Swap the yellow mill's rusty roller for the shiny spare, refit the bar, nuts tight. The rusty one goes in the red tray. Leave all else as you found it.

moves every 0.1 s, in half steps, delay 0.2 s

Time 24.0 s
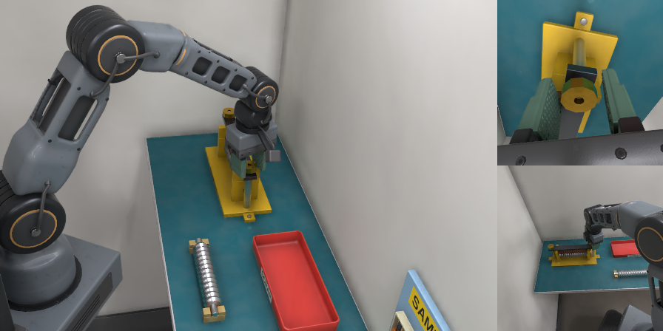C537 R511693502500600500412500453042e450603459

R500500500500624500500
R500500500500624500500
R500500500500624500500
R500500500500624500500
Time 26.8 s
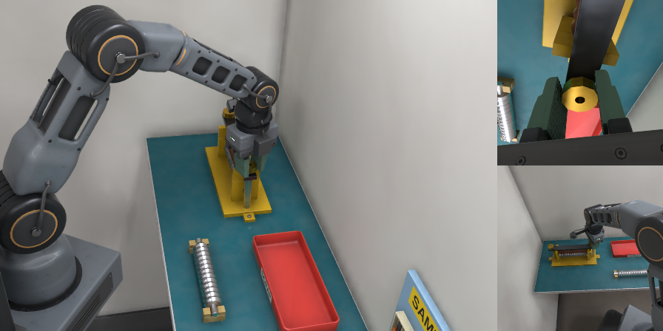C537 R511693502500600500575500567030e450603459

R497500500499376502500
R498500499498374499500
R498500499500376500500
R497500498497374500500
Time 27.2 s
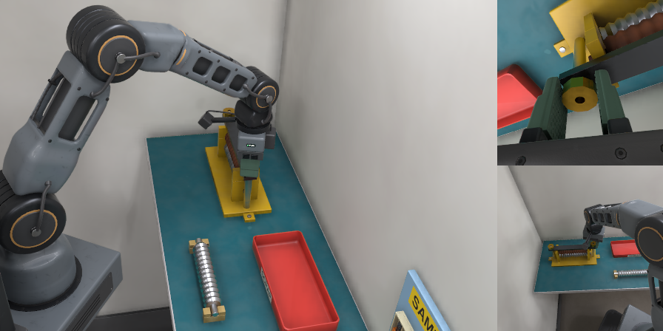C537 R511693502500600500495500600030e450603459

R497500498497376500500
R497500498497376500500
R497500498498376499500
R498500499498376499500
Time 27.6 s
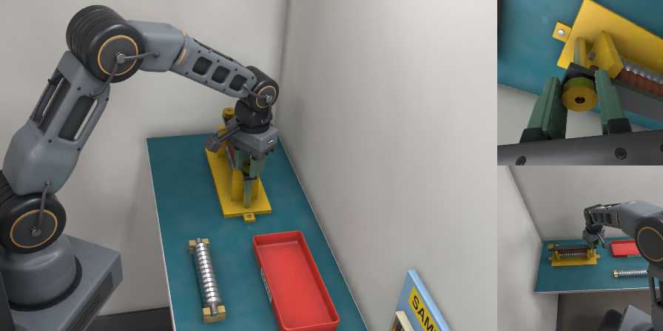C537 R511693502500600501418500558030e450603459

R498500499498376499500
R498500499498376499500
R498500499498374499500
R498500499498374499500
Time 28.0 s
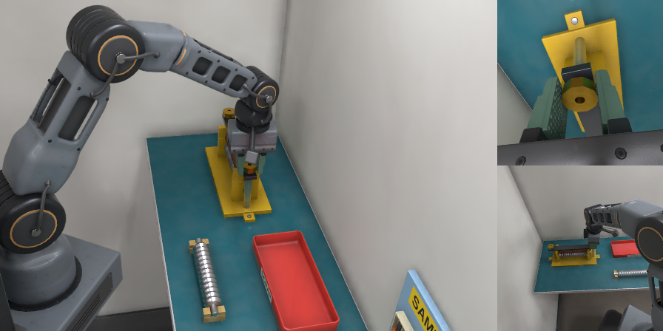C537 R511693502500600501404500473030e450603459

R500500497498376499500
R498500499498376499512
R498500499500374500500
R500500500500384500500
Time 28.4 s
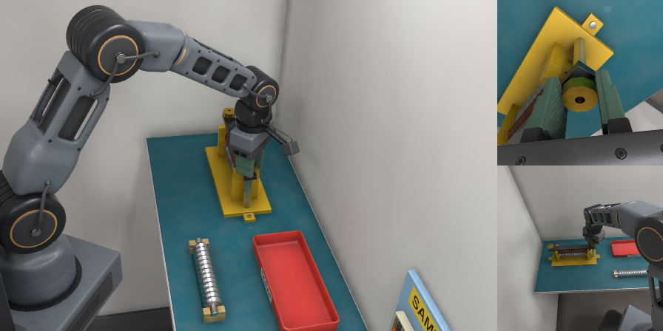C537 R511693502500600500461500408030e450603459

R500500500500426500500
hold
hold
hold
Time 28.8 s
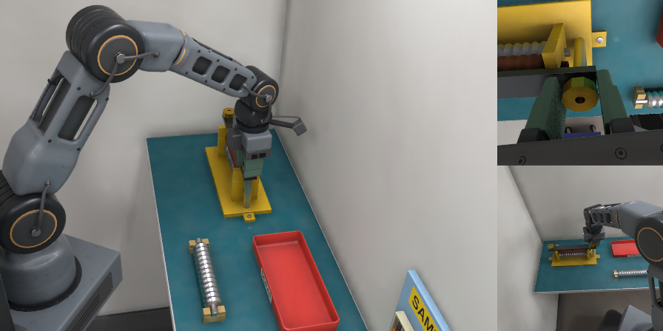C537 R511693502500600500536500407037e450603459

hold
hold
R500500500500548500500
R500500500500598500500
R500500500501622498500
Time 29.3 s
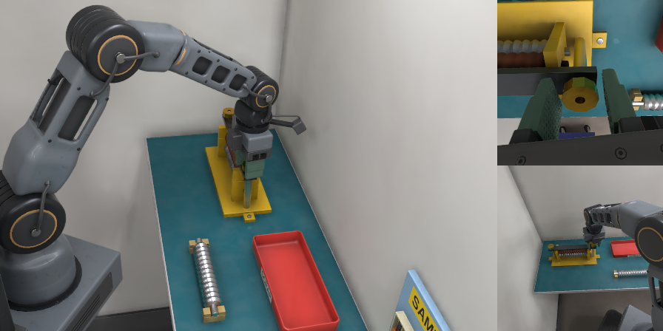C537 R511693502500600500535500406042e450603459

R500500500501624498500
R500500500500624500500
R500500500500624500500
R500500500500624500500
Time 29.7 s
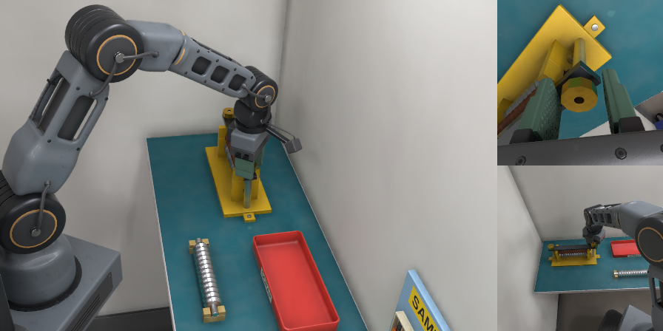C537 R511693502501600500451501413042e450603459

R500500500500624500500
R500500500502624501500
R500500500502624501500
R500500500500624500500
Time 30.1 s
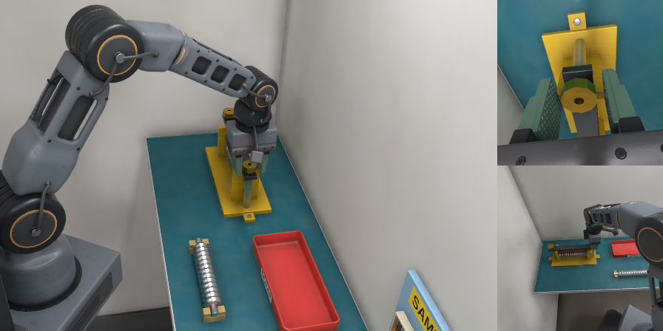C537 R511693502500600500401500484042e450603459

R500500500500624500500
R500500500500622500500
R500500500500624500500
R500500500500624500500
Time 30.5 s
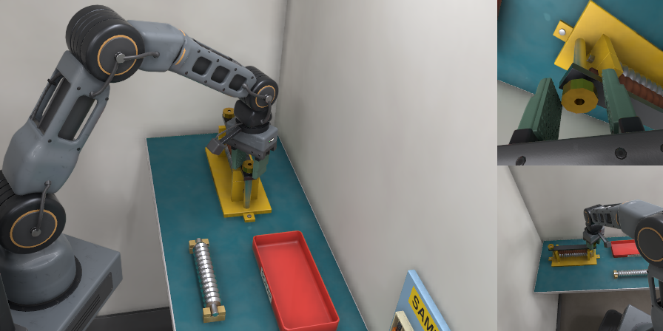C537 R511693502500600500425500566042e450603459

R500500500500624500500
R500500500500624500500
R500500500501624498481
R500500500501622498500
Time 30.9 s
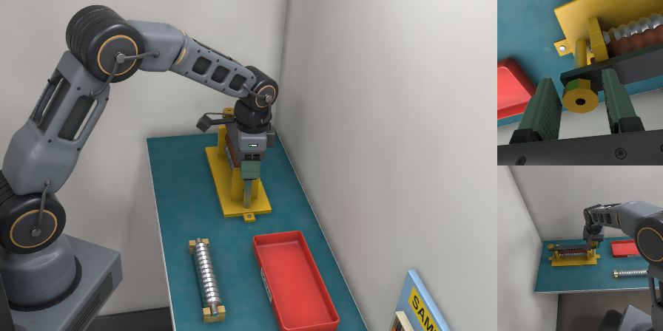C537 R511693502500600500505500600042e450603459

R500500500500616500500
R500500500502574501500
R500500500500522500500
R498500499500456500500
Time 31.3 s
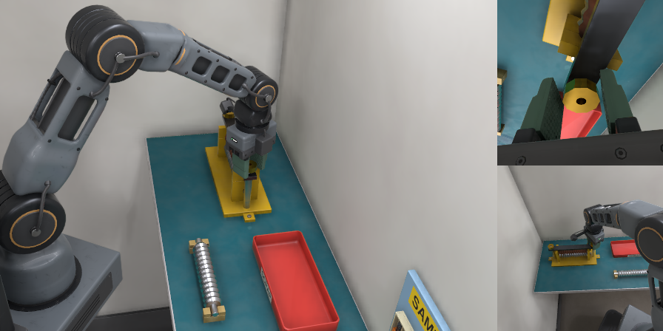C537 R511693502500600500578500563034e450603460

R498500499500404500500
R498500499500378500500
R498498499500374500490
R498498499500376500500
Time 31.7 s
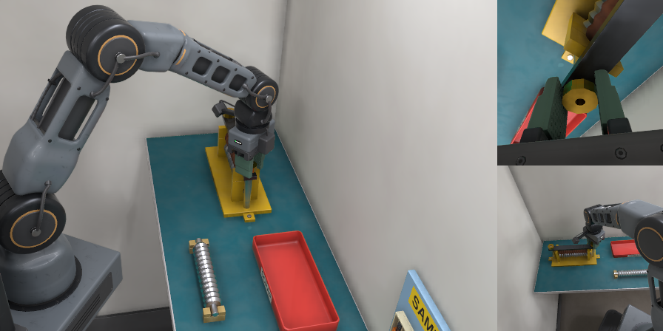C537 R511693502500600500547500588030e450603459

R498498499500376500500
R498498499498378499500
R498498499498376499500
R498500499498376499500
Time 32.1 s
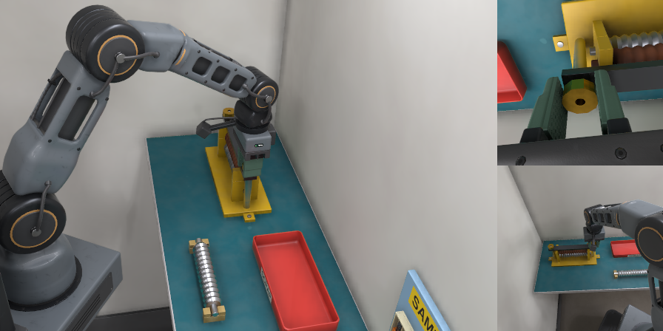C537 R511693502500600500461500592029e450603459

R498500499498376499500
R498500499498376499500
R498500499498376499500
R498500499498376499500
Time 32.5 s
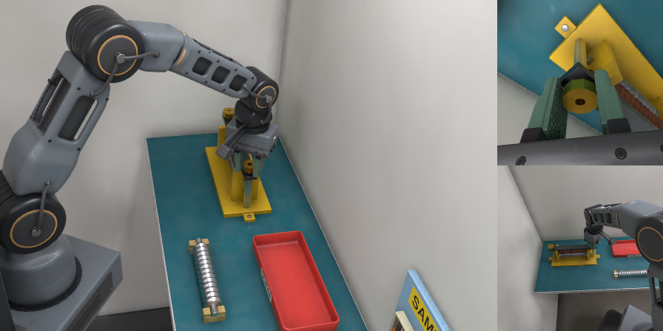C537 R511693502500600501404500527029e450603459

R498500499498376499500
R498500499498376499500
R498500499500378500500
R497498500500376500500
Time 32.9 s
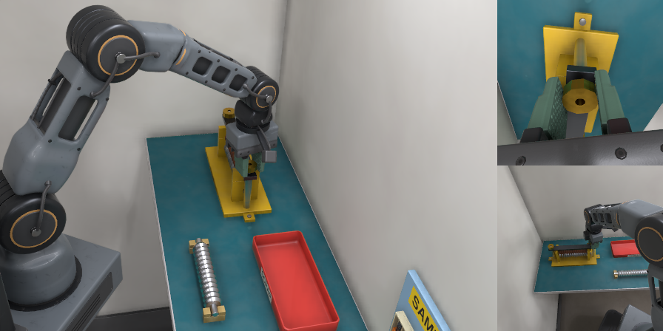C537 R511693502500600500419500442029e450603459

R497498500500376500500
R498496499500376500500
R498494499500384500500
R498494499500426500500
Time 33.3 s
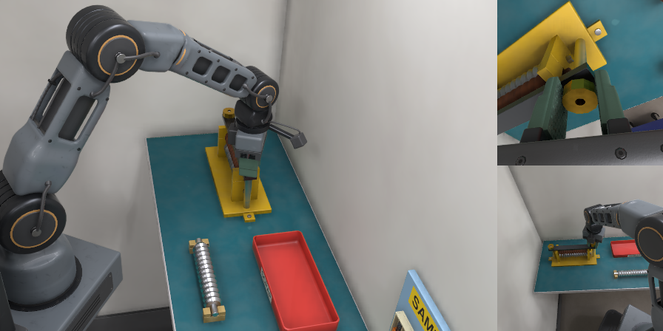C537 R511693502500600500494500400029e450603459

R498496499500470500500
hold
hold
R498484499499522502500
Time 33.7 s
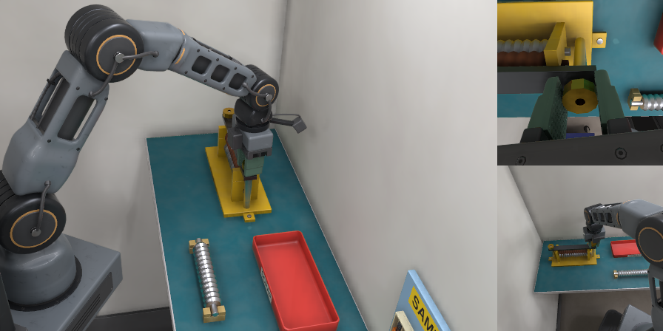C537 R511692502500600501538500408029e450603459

R494470498499546502500
R481466496500572500500
R466474493501592498500
R453484490500606500500
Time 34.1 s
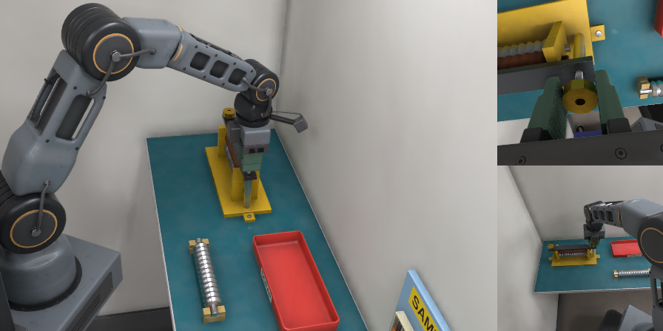C537 R510688502500600500517500402029e449602458

R445494487500610500500
R445502487500610500500
R449508488500608500500
R454516489500608503500
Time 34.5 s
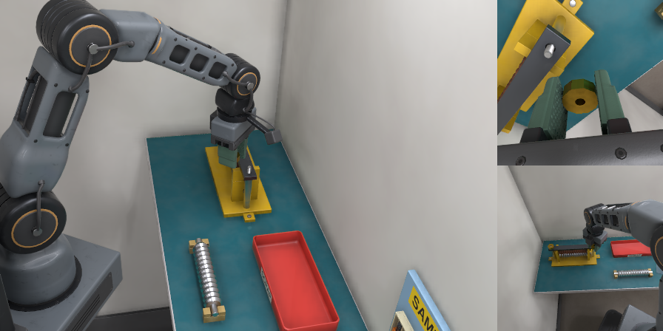C537 R500685499501600500445501416029e441598454

R458524489502610501500
R464534491500610500500
R470542493500610500500
R479554495502608501500
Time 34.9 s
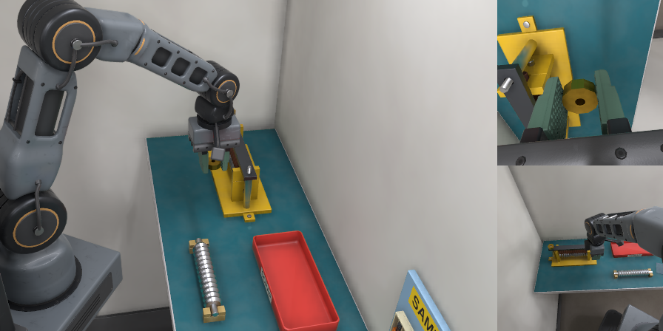C537 R491690497501600500402501480029e436595452

R485566497502610501500
R491578499500608500500
R497584500500608500500
R500580500500602500500
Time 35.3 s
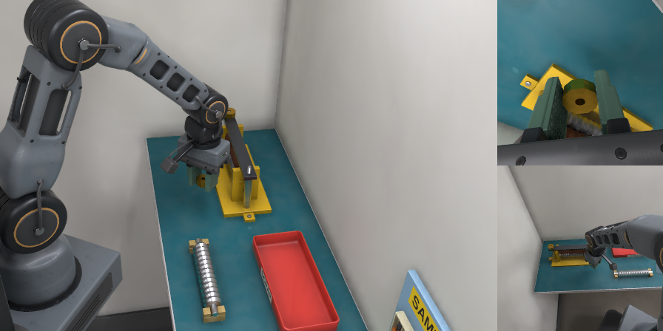C537 R487702496500600500417500556029e438596454

R501572498500590500500
R500556500501558498500
R500536500501526498500
R498516499500508500500
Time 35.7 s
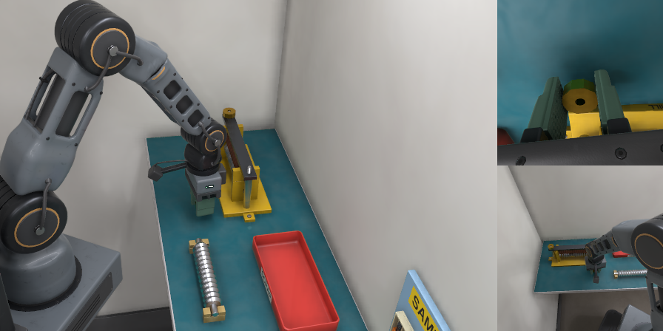C537 R487718496500600499470501595029e446602461

hold
R500500500
hold
R500500500500500500514
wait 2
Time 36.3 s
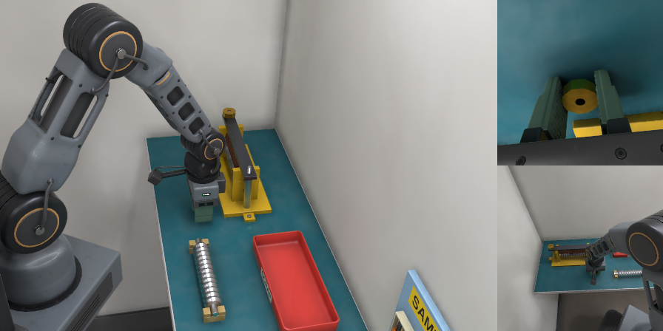C537 R487722496500600500476500597029e449604464

hold
hold
hold
hold
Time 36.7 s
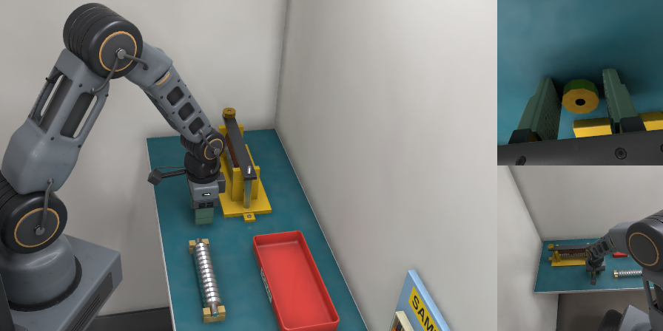C537 R487722496500600500477500597043e448604464

hold
R500478500500496500500
R500452500500490500500
R502422501500484500500
R502404501500480500500
R501392508500476500500
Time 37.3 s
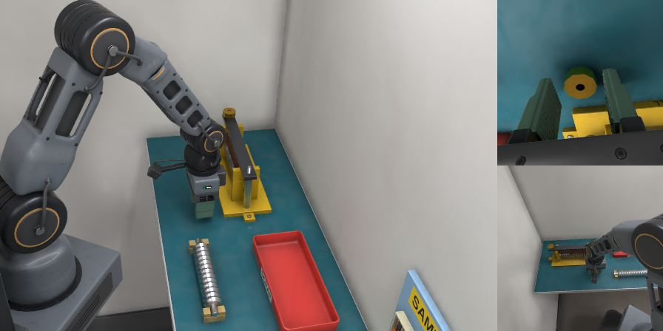C537 R487715496500600500472500596043e446602461

R503394520500472500500
R510408547500468500500
R516428573500464500500
R518454595499462502500
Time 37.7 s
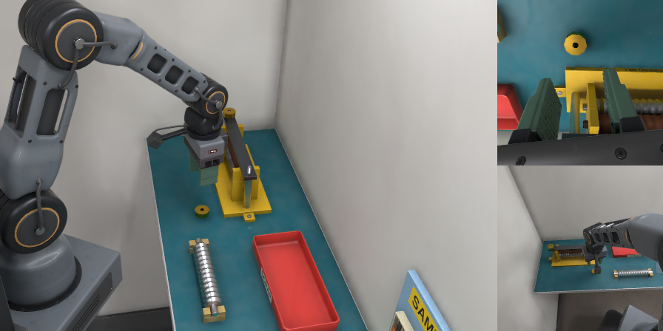C537 R487693499501600500455500589043e436596453

R520476606499464502500
R520494608500466500500
R521502611500468500500
R521506611500468500500
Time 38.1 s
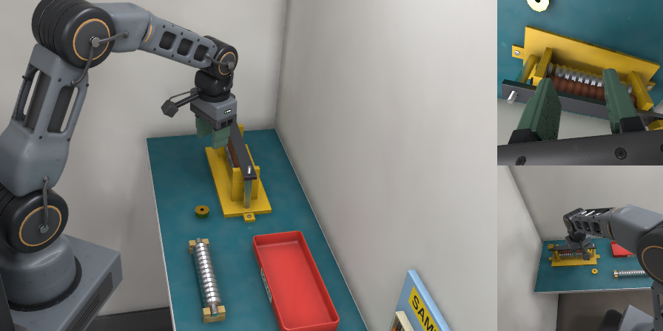C537 R491684519500600500433500574043e439599460

R521508611503468500500
R521508607503470500500
R520508601501472498500
R515508578500478500500
